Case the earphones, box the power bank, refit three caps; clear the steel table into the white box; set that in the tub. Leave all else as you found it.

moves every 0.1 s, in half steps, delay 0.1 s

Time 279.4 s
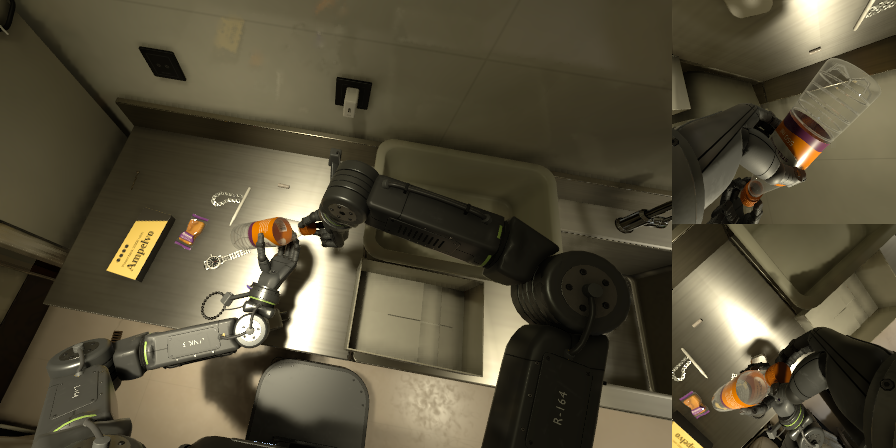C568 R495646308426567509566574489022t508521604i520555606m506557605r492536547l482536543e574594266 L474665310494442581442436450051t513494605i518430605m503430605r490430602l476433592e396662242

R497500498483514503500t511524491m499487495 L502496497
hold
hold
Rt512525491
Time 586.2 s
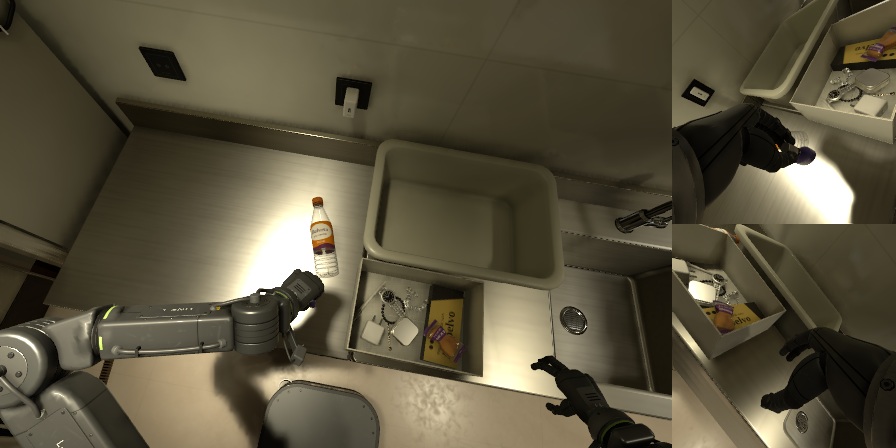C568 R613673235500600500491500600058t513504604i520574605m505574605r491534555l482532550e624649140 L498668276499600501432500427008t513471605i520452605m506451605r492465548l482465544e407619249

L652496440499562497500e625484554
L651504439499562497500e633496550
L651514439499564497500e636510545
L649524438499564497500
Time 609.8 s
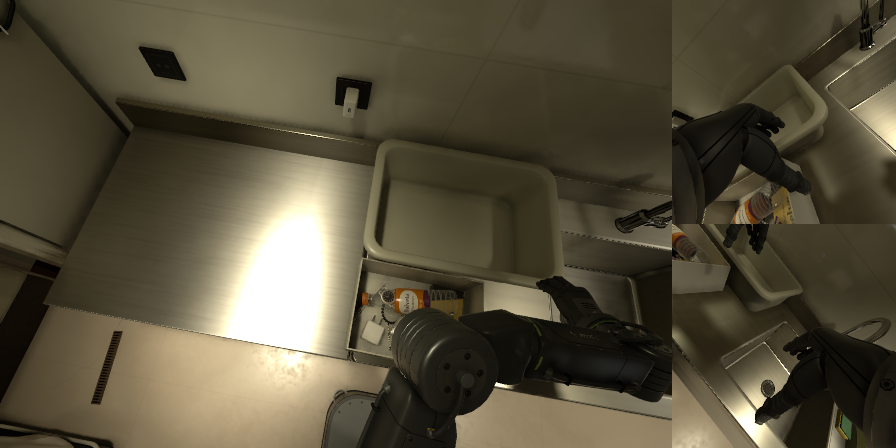C568 R672657224501600500490500600079t513494604i517583606m503587605r489586602l477581589e684632131 L616657269507600500489500401074t513503605i517417606m503417605r489417602l477418589e534599248

R408518556499462476500t500512500m500487500r500489500l500492501 L405520506509542518500t500489500i501510500m500512500r500512500l500508502e417468510
R381526570499452468500t500512500i500492499m500488500r500489500l500494500 L378526510511554524500t500490500i501510500m500511500r500511500l500508501e389474512
R364530578498446463500t500506500i500490500m500488500r500489500l500495500 L361530511512564529500t500497500i500501500m500501500r500505500l500504500e371484513
R356532580499444461500t500505500m500495500r500495500l500498500 L355532509513568530500t500501500i500499500m500501500r500501500e359500510
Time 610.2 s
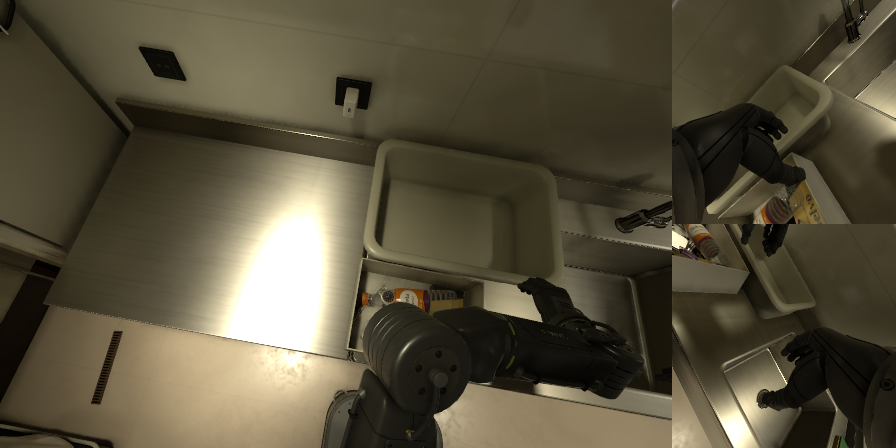C568 R661660232512599501474502596053t513508605i517575606m503574605r490573602l477570592e688629141 L604660271499600504470503405049t513491605i518429606m504430606r489430602l477428592e523595249

R354532576499442461500m500496500r500497500l500499500 L351532507513568530500t500497500i500503500m500503500r500502500l500502500e355510502
R352534572501442462500t500503500i500500499m500499500 L351534507513568530500t500497500i500503500m500502500r500502500
R349534568501442462500t500499500i500499500 L350534506515568532500t500501500i500499500r500501500l500501500
R347536564501442462500t500502500i500498500m500499500 L350534506515570532500t500498500i500502500m500501500r500501500l500501500
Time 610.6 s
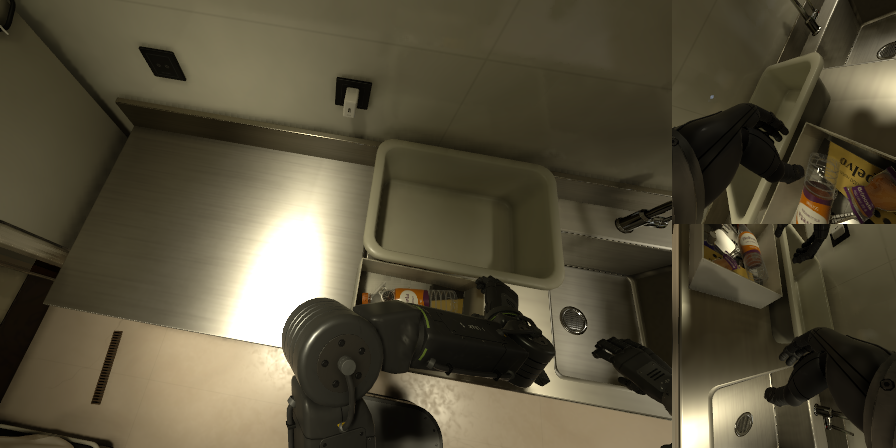C568 R636666246534594508444514581041t513513605i517567605m503567605r490567603l477568592e689623178 L578666273485598516433502426043t513488605i518432606m504433606r489434602l477432592e494597249

R345536560500442464500t499500500i500499500e420470697 L350534506515570532500t500497499m500502499e356514453
R344538558500444464500e397456684 L350534509513570530500t500500499i500500499m500501500e357530444
R349540554500446464500e379444667 L351534507513568530500t499500500i500501500r500499500e351556435
R364540546500450467500e374456642 L351534507513568530500i500501500r501500500e353580424
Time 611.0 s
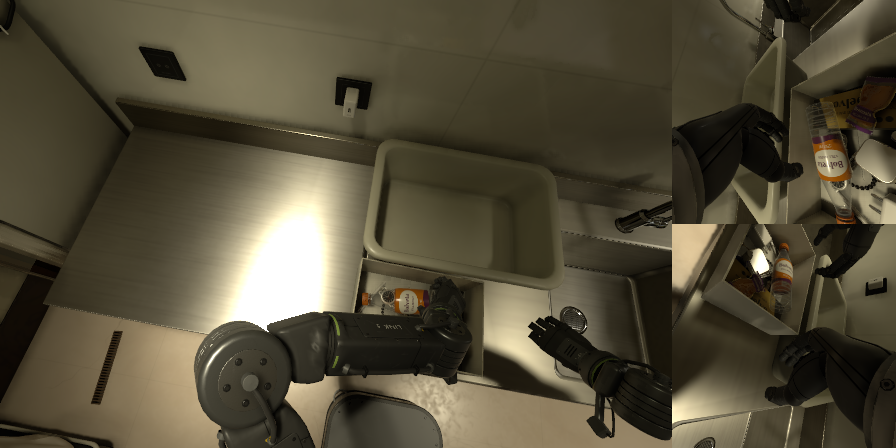C568 R612672257548585521425528560040t512513605i517565605m503566605r490567603l477568592e674617208 L553671276478592532410493457042t513487604i518432605m504434605r489434602l477432592e470601241

R387538536502458472500e390476607 L351534507515568532500t500499500m500501500r501500500e363592414
R419534525502468479500 L361532506514564529500r500501500e385586409
R453522512 L386526506512554525500i500501500r499500500
R481512504501490496500 L416518504509540518500
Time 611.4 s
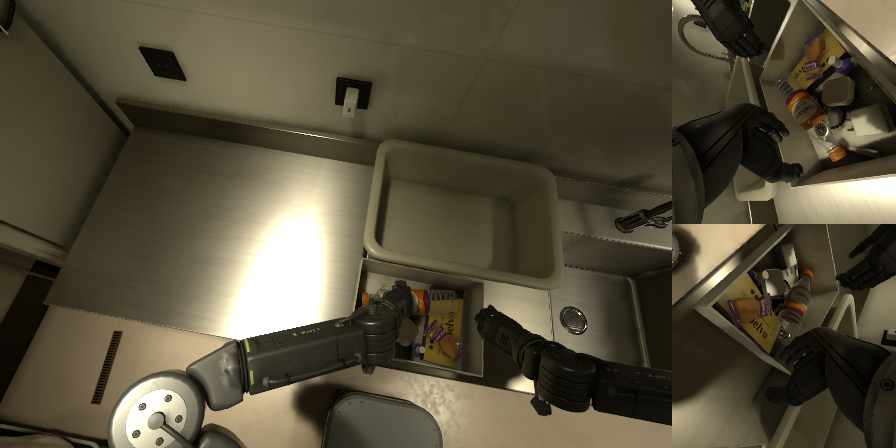C568 R596677263554578531419539544040t512513605i517566605m503566605r490567603l477568592e661614221 L532676277478586545403482487040t512487604i518434606m504434605r490434602l477432592e453612230

R497502501501496498500 L451510501507524512500
R501500498
hold
hold
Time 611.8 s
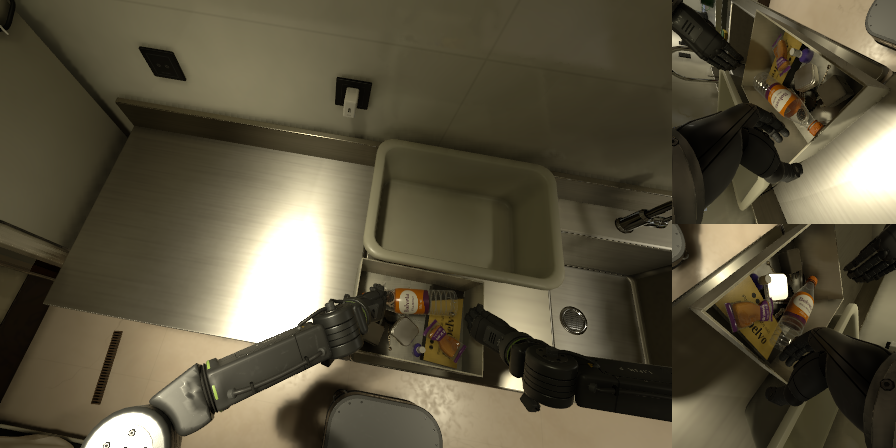C568 R593678264555576534418541540040t512513605i517566605m503566605r490567603l477568592e658615224 L522678278480583553403474503040t513487604i518434606m504434605r489434602l477432592e446618222

hold
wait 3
R504498498 L504498498
hold
L504498498
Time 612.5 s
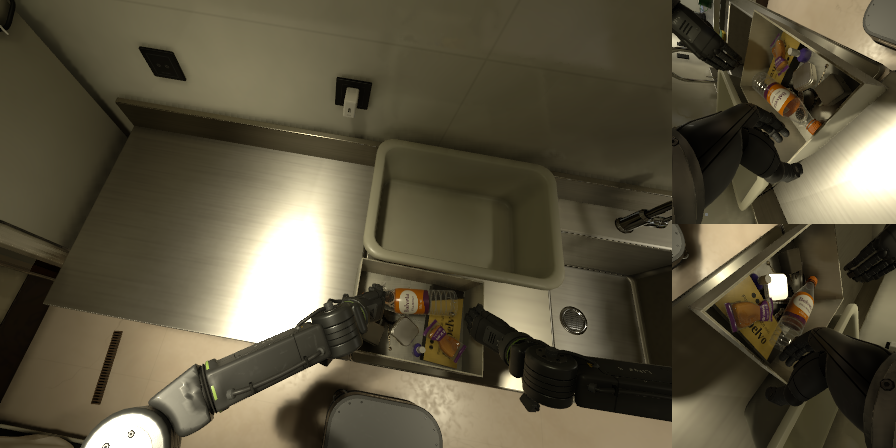C568 R593678264555576534418541541040t512513605i517566605m503566605r490567603l477568592e658615223 L521678278479583553404474503040t513487604i518434606m504434605r489434602l477432592e446618222

hold
hold
R501522498t500501500i500499500m500499500r500499500l500499500 L499520497501500503500t500499501i500502500m500501500r500501500l500501500
R500546500500498500500t500505500i500495500m500495500r500495500l500495500 L498544496t500495501i500506500m500505500r500505500l500505500e502522508
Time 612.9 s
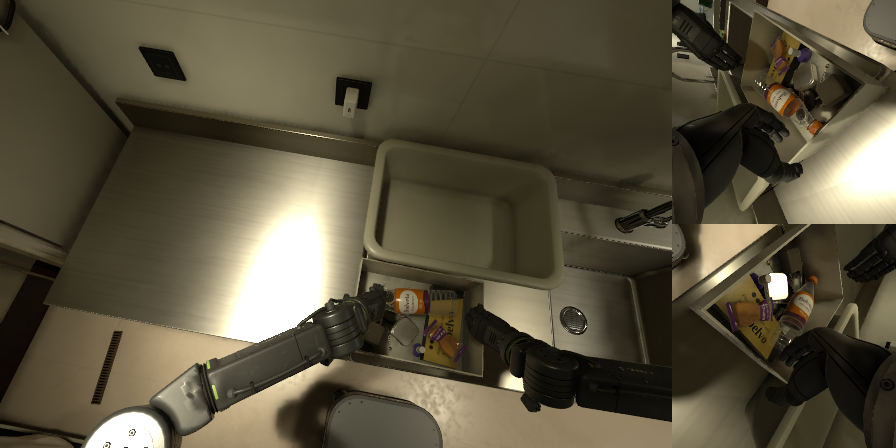C568 R593679264555576534418541541040t512513605i517566605m503566605r490566603l477568592e658615223 L522679278479582553404474503039t513487604i518435606m504435605r489434602l477432592e446618222

R500560500r500494500l500495500 L498558496t500495500m500505500e502526511
R500560500t500505500i500495500m500495500r500494500l500495500 L498560496t500495500i500506500m500505500r500505500l500505500e505528511
R500556500t500502500m500498500r500495500l500496500 L499556497t500497499i500502499m500501499r500504500l500504500
R499554497t501505499i500498500m500499500 L501552496t500493498i500504499m500502499
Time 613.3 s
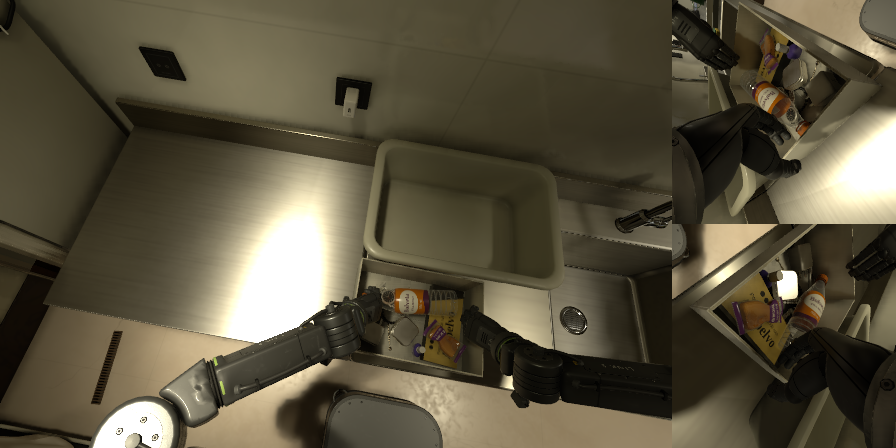C568 R593688264555576534418541540029t512518605i517560605m503560605r490560603l477562592e657621225 L521689278478582553404473503028t513481605i518441605m504440605r489440602l477439592e447622224

R502536497t500502500m500498500 L502534497t500499500i500501500m500501500
R502520497t500503500m500499500 Lt500497500i500503500
Rt500506499i500496500m500498500 Lt501494499i500504499m500502500
Rt500501500i500499500m500499500 Lt500501500i499500500m499500500
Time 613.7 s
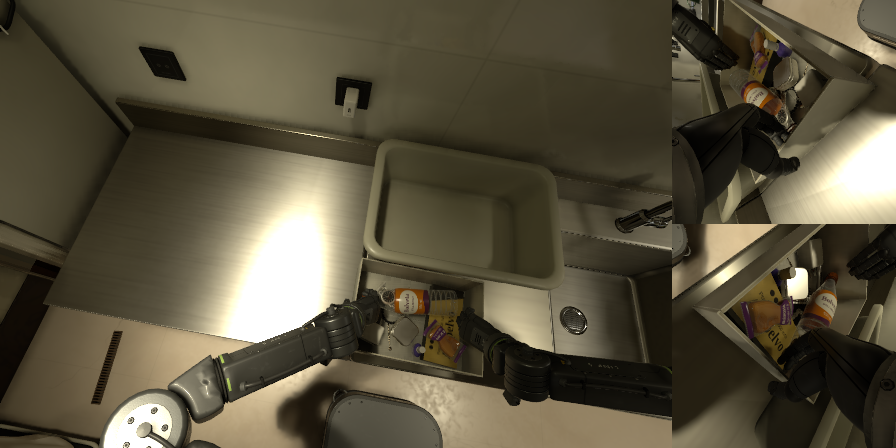C568 R593693264555576535418541540025t513521604i517559605m503559605r490558603l476560592e657624225 L521693278478582553404473503023t513478604i518444605m504441605r489441602l477440592e447623225

Rt500499500 L499500497i500498500m500501500
Lt499504501i500497501
Rt500501500i501497500m500497500r500496500l500497500 Lt500499500i500501500m500502500r500503500l500503500
Rt500504500i500495500m500495500r500494500l500495500 Lt500496500i500504500m500505500r500505500l500505500
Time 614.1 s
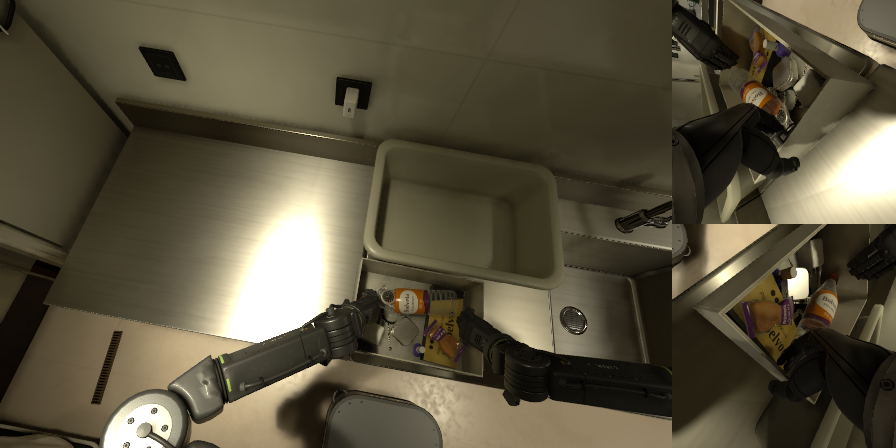C568 R593693264555576535418541540023t513522604i517557605m504558605r490557603l476560592e657624225 L521693278479582553404473503023t513479604i517443605m503442605r489442602l477441592e447624225

Rm500495500r500494500l500495500 Lr500506500l500505500
Rt500504500i500495500m500495500r500494499l501495500 Lt500497500i500504500m500505500r500506500l500505500
Rt500503500i500495500m500495500r500494499l501495500 Lt500497500i500504500m500505500r500506500l500505500
Rt500503500i500495500m500495500r500494500l500495500 Li500504500m500505500r500506500l500505500
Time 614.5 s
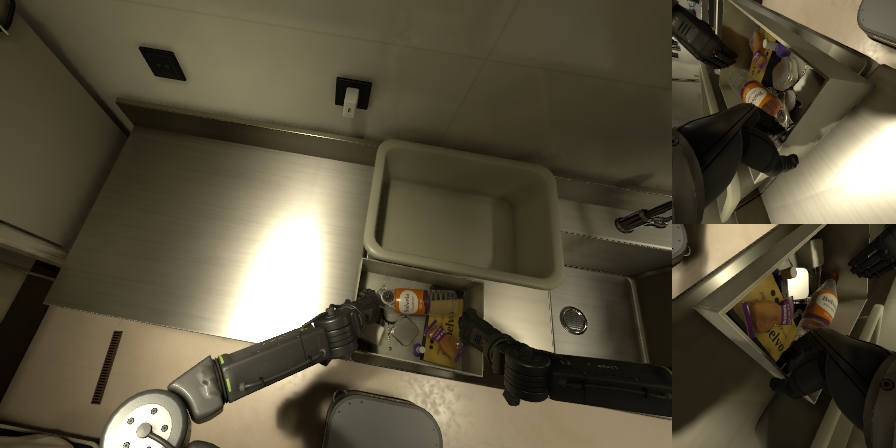C568 R593693264555576535418541540011t513527604i518551605m504551605r490549602l477553592e657624225 L521693278479582553404473503014t513474604i517448605m503448605r489449602l477447592e447624225

Rt500504500i500495500m500495500r500495500l500495500 Lt500497500i500504500m500505500r500506500l500505500
Rt500504500i500495500m500495500r500495500l500495500 Lt500497500i500504500m500505500r500506500l500505500
Rt500499500i500495500m500495500r500499500l500495500 Lt500497500i500504500m500505500r500505500l500506500
Rt501510497i500495498m500497498r500498499l500495500 Lt500496500i500504500m500500499r501501499
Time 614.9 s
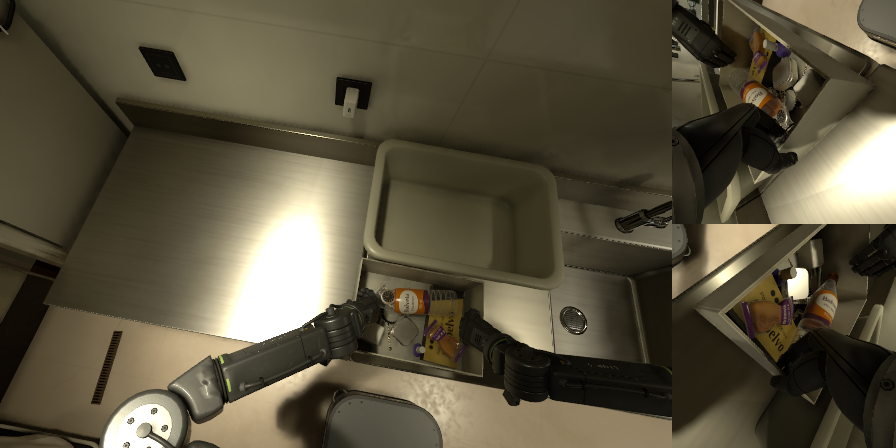C568 R593693264555576535418541540006t513528605i518547606m503547606r489545603l477547592e657624225 L521693278479582553404473503006t513471604i517453605m503453606r489455603l476453592e447624225

R501500498t502521491i499490495m500495496r501496498 Lt500496500i500505500m500499499r501500499
Rt504529486i499486492m500493495 Lt500496501i501500500
Rt503525488m501492496r501496498 Lt500496500i500499499
Rt503523489i499486493m501491496r501495498 Lt500495498i500505498m500501500r500501499l500502500
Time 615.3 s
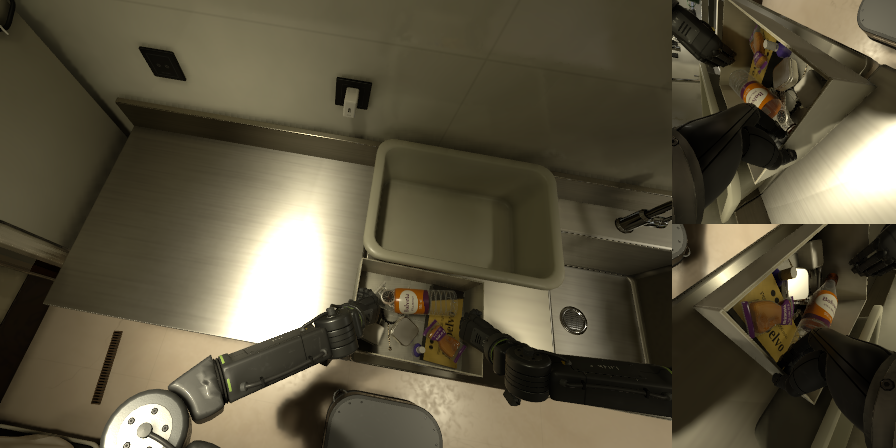C568 R593693264554577535417540539001t513533603i517546605m503547605r490545602l477544592e657624225 L521693278478582553404473503003t513469605i518454606m503452605r490454602l476456592e447624225

Lt502485493i499512496m500504499r500503499
Lt503476487i498517493m501507497r500504498
Lt503474486i498518492
Lm500506497r501504498
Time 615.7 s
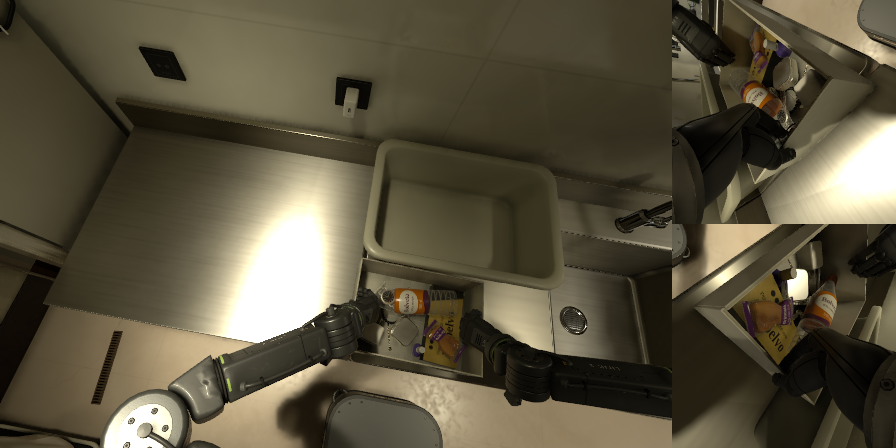C568 R593693264553577535417540539001t513533603i514545604m504547605r490545602l477543592e658624225 L521693278479582553404473503000t514466604i521456605m504455604r489456602l476458592e447624225

Lr501503499
hold
hold
R500486493 L500486493
R497474486 L499472487
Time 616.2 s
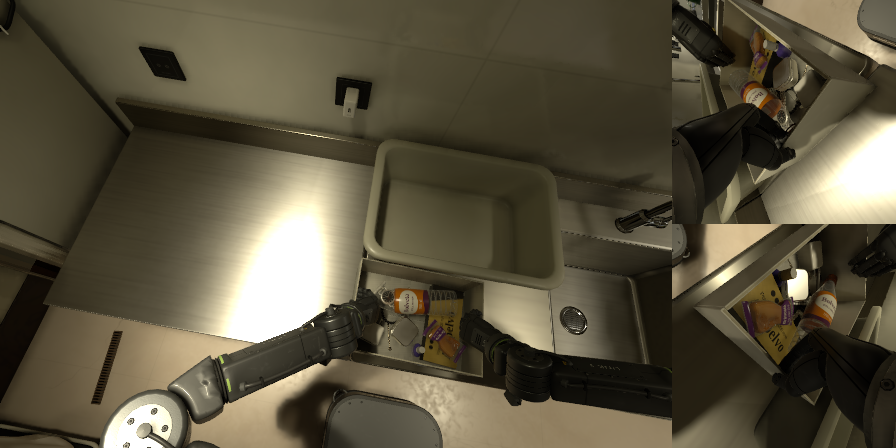C568 R593693264553577535417540539001t513533603i514545604m504547605r490545602l477543592e658624225 L521693278479582553404473504000t513466604i518455606m503455604r490456602l476458592e447624225

R498460484t501522489m500491495e497470501 L498458484
R498448484 L499446483
R499430487 L500432486
R501416491e497434491 L501414491
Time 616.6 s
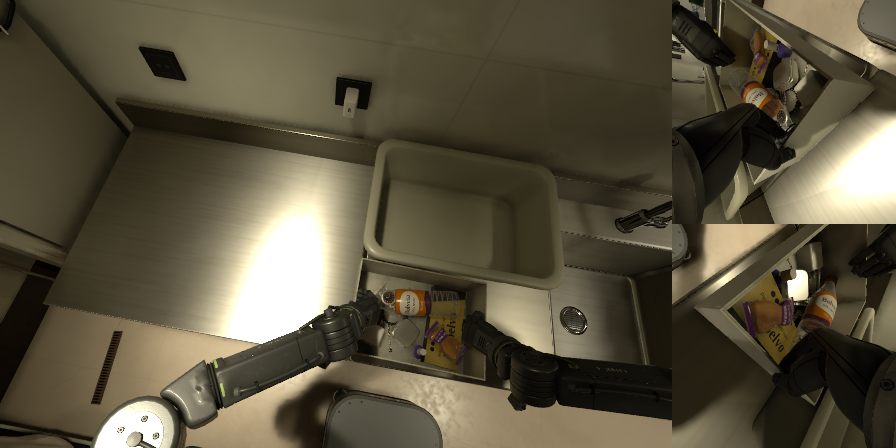C568 R593688262553577536417540539001t513533603i514545604m503547605r490545602l477543592e658621224 L521688276479582553404473504000t513466604i518455606m503455604r490456602l476458592e446622222

R501402496e496416485 L502400494
R499392497e496412481 L503390495
R499386497e494414477 L503386495
R502386497e491408470 L503384495
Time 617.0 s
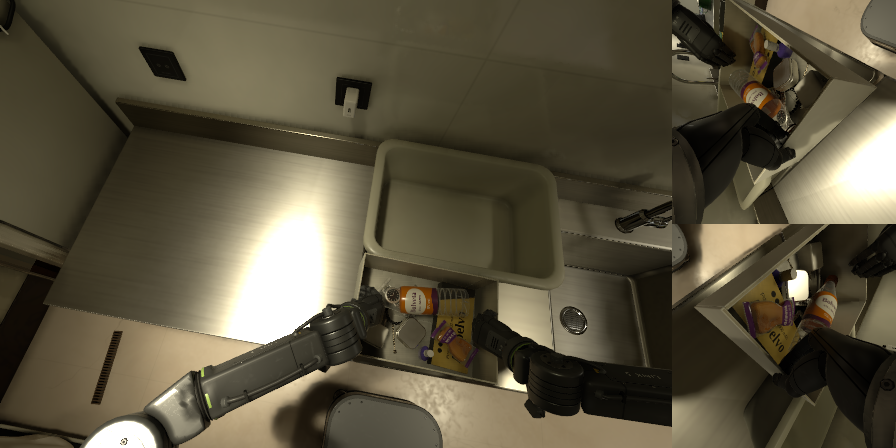C568 R593675262553577535417540539001t513533603i514545604m503547605r490545602l477543592e659610222 L520674276479582553404473504000t513466604i518455606m503455604r490456602l476458592e444619219

R501386498e489414469 L503386495
R501390498e491428470 L502392497
R499404497e492444476 L502406497
R499422497e493452478 L502422497
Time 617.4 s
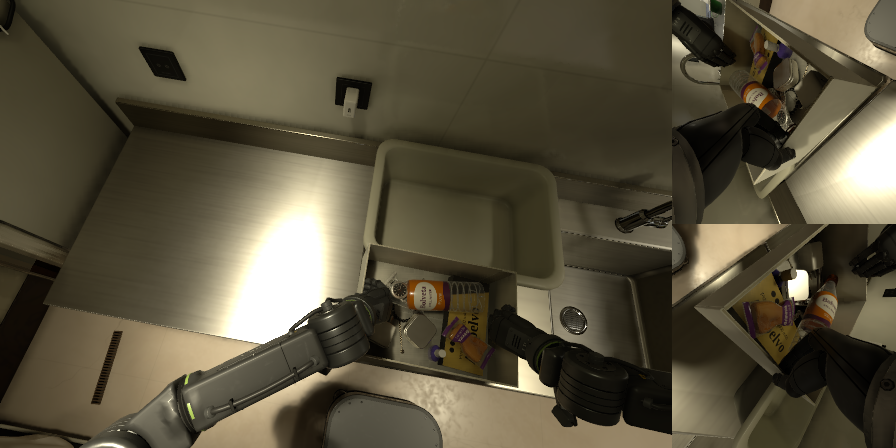C568 R593657262553577535417540539001t513532603i514545604m503547605r490545602l477543592e658597217 L521657275479582553404473504000t513466604i518455606m503455604r490456602l476458592e444614218

R499448497t501522490i502486494e490464486 L502448497
Re491476492
R501486498
hold
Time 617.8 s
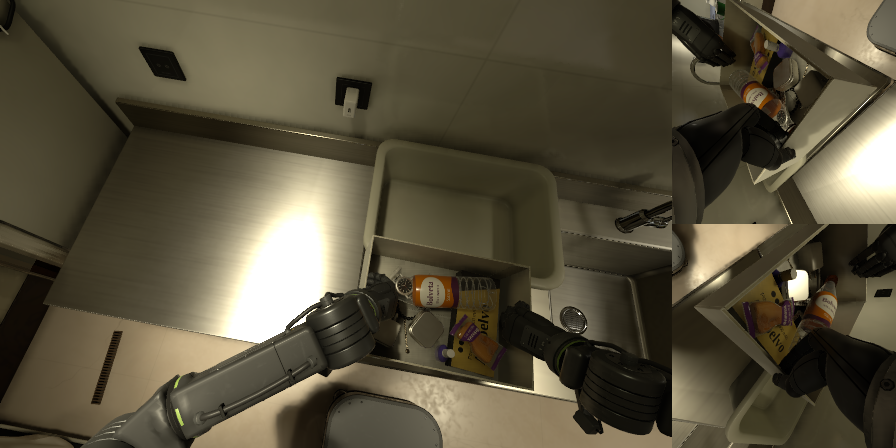C568 R593647262553577535417540539001t513532603i514545604m503547605r490545602l477543592e658591213 L521647276479582553404473504000t513466604i518455606m503455604r490456602l476458592e445611218

hold
L503496495
R503496499 L504496498
R511498517t500522490r500495497 L513496513
R522498539 L524496535
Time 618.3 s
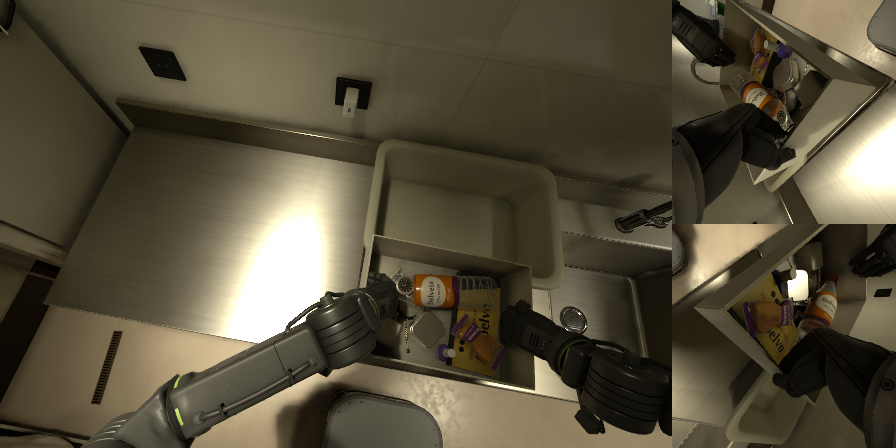C568 R593647262553577535417540539001t513532603i514545604m503547605r490545602l477543592e658591213 L521647276479582553404473504000t513466604i518455606m503455604r490456602l476458592e445611218

R536498565 L539496564
R549498585 L550498584
R556498600r501496498e500522514 L557498598e573466575
R559498606e495522518 L562498606e581470577
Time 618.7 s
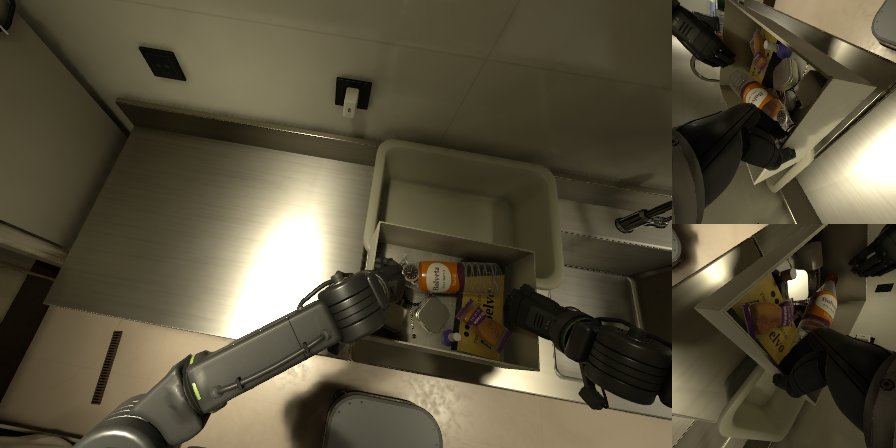C568 R598647273553577535417540539001t512532603i514545604m503547605r489545601l477543592e659595215 L526647286479583552404473504000t513466604i518455606m503455604r490456602l476458592e453607228

R561498607e489522524 L562498609e588476577
R561498607e483526529 L562496609e594484575
R560498609e476528532 L564498610e598492572
R561498610e468528537 L564498610e605500570
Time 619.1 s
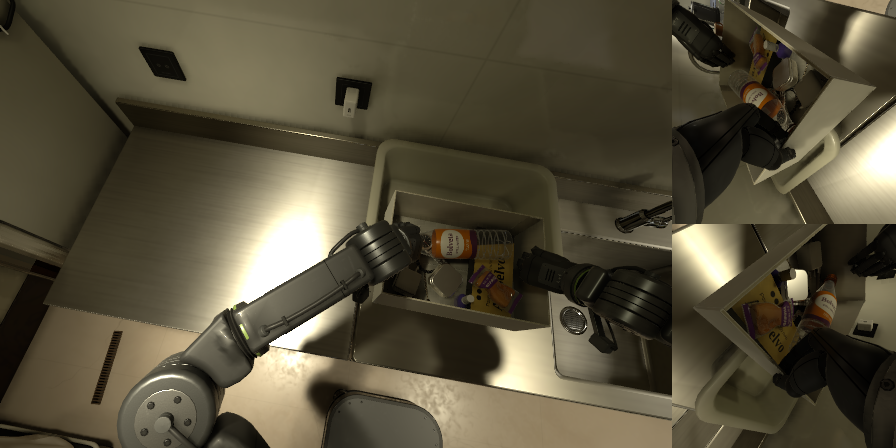C568 R607647289553577535417540539001t512532603i514545604m503547605r490545601l477543592e659598217 L535647302479583552404473504000t513466604i518455606m503455604r490456602l476458592e463604237

R561498610e461530541 L564496610t504474486i498518491e612508567
R560498609e453532546 L564496610e619516560
R560498609e441536550 L562496609e630522557
R559500606e429540553 L562500606e640530552
